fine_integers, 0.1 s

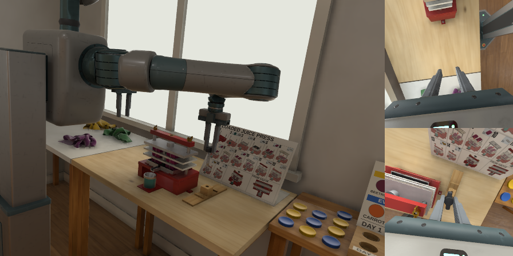R 512 -328 208, 0 0 -100, 15 -99 0, 27. L 465 219 252, 0 0 -100, -100 1 0, 44. Base. Camera -417 -927 542, 78 59 -22, 62 -77 11
51180,-32824,20766,-31294,-2410,-43,2670,46490,21883,25161,22119,-22292,17,4389,0,0,0

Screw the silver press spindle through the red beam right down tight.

51746,-28898,26460,-31000,-4857,-23,4,46505,21893,25147,22120,-22295,19,4389,-2,0,-4
